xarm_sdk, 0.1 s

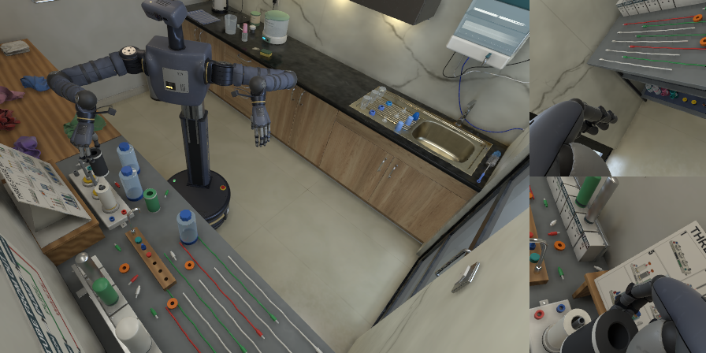R 576 -217 1165, 0 0 -100, 100 1 0, 50, tips 15 13 124, 24 78 125, 6 78 125, -10 43 56, -22 42 51. L 360 429 1211, 0 0 -100, -94 -34 0, 96, tips 15 12 123, 21 -106 124, 4 -106 125, -13 -107 122, -28 -104 102. Base. Camera 1395 481 2079, -67 1 -74, -10 99 11
right.set_servo_cartesian([576.5, -217.4, 1165.4, 179.9, -0.2, 90.8])
right.set_gripper_position(444)
right.move_thumb(15.3, 12.8, 124.4)
right.move_index(23.7, 77.7, 125.3)
right.move_middle(6.2, 78.1, 125.1)
right.move_ring(-9.9, 42.8, 55.9)
right.move_little(-21.8, 41.6, 50.7)
left.set_servo_cartesian([360.4, 429.3, 1210.6, 179.9, -0.2, -70.2])
left.set_gripper_position(850)
left.move_thumb(15.1, 12.0, 123.1)
left.move_index(21.1, -105.7, 124.2)
left.move_middle(4.0, -106.2, 125.3)
left.move_ring(-12.5, -106.9, 121.6)
left.move_little(-28.1, -104.4, 102.2)
base.move(0.0, 0.0, 0.0)

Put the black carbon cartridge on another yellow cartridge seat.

right.set_servo_cartesian([567.4, -260.0, 1169.9, 180.1, -0.2, 90.8])
right.set_gripper_position(312)
right.move_thumb(16.2, 30.9, 122.1)
right.move_index(22.7, 68.5, 124.2)
right.move_middle(6.1, 68.8, 123.0)
right.move_ring(-10.0, 42.2, 56.0)
right.move_little(-21.3, 41.1, 51.6)
left.set_servo_cartesian([360.1, 429.8, 1210.6, 180.0, -0.1, -70.1])
